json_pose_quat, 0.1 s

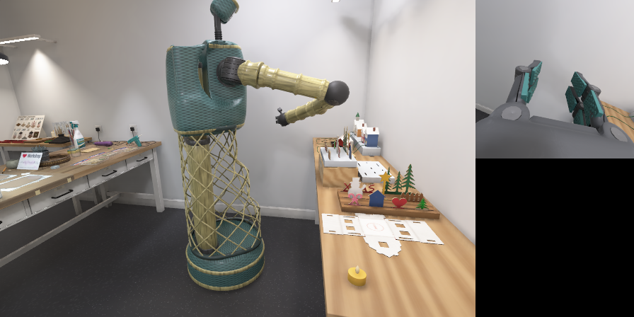R 534 140 204, 39 91 -12, 92 -39 6, 57. Base. Camera -343 -1543 434, 28 92 -27, 95 -31 -5
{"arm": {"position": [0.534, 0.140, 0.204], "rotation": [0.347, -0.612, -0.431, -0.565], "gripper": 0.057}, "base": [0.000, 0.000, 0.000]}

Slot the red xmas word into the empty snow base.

{"arm": {"position": [0.556, 0.094, 0.211], "rotation": [0.329, -0.645, -0.399, -0.563], "gripper": 0.038}}
